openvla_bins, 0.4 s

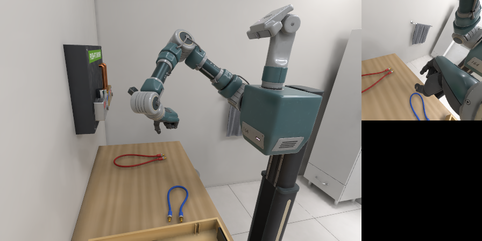R -70 33 791, -14 71 69, 72 -40 56, 18, tips 15 23 124, 15 69 125, 6 44 74, -10 40 66, -21 39 60. Base. Camera 635, 6 -94 -34

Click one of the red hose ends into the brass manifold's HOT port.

114 151 174 117 200 171 47 128 128 128 128 128 128 128 128 128 128 128 128 128 128 128 128 128 128
